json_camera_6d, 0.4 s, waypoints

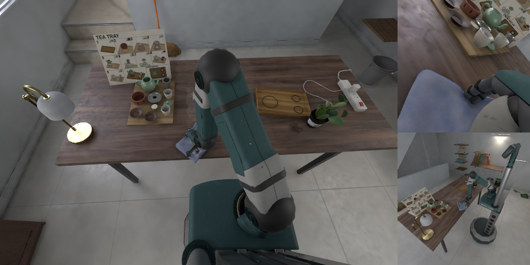R -32 60 918, 0 52 86, -46 -76 46, 96, tips 17 -8 122, 22 106 124, 5 108 125. Base. Head 0 60. Camera 848, 0 -50 -87
{"arm": {"position": [-0.032, 0.060, 0.918], "rotation": [-0.888, 0.394, -0.235, -0.459, -0.761, 0.458], "gripper": 0.096, "thumb": [0.017, -0.008, 0.122], "index": [0.022, 0.106, 0.124], "middle": [0.005, 0.108, 0.125]}, "base": [0.000, 0.000, 0.000], "head": [0.002, 1.047]}

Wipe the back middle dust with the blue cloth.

{"arm": {"position": [0.039, 0.060, 0.921], "rotation": [-0.948, 0.276, -0.159, -0.319, -0.804, 0.502], "gripper": 0.096, "thumb": [0.015, -0.008, 0.122], "index": [0.021, 0.103, 0.124], "middle": [0.003, 0.104, 0.126]}, "base": [0.000, 0.000, 0.000], "head": [0.002, 1.046]}
